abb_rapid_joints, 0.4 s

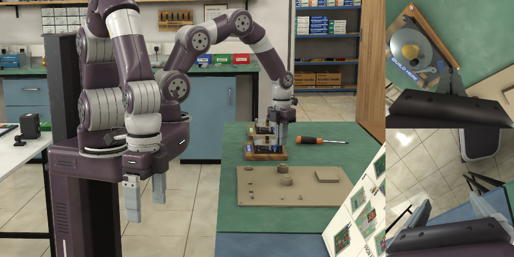R joints 41 1 30 114 0 34 -41, 285 -381 139, 0 0 -100, 0 100 0, 94. L joints 50 30 29 84 0 36 -167, 334 513 57, 0 0 -100, 89 -45 0, 8. Torso joints 678. Base. Camera 770 -1222 529, -40 89 -23, 91 41 -2
T_ROB_R: MoveAbsJ [40.7,1.4,30.3,114.5,0.0,33.9,-40.7], vmax, fine, tool0;
T_ROB_R: g_MoveTo 94.0;
T_ROB_L: MoveAbsJ [49.8,30.4,29.5,84.0,-0.2,35.9,-166.5], vmax, fine, tool0;
T_ROB_L: g_MoveTo 7.7;
Set_torso [677.7];
Set_base [0.0,0.0,0.0];

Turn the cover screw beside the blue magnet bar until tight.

T_ROB_L: MoveAbsJ [49.7,30.4,29.5,84.0,-0.2,35.9,-166.0], vmax, fine, tool0;
T_ROB_L: g_MoveTo 22.7;
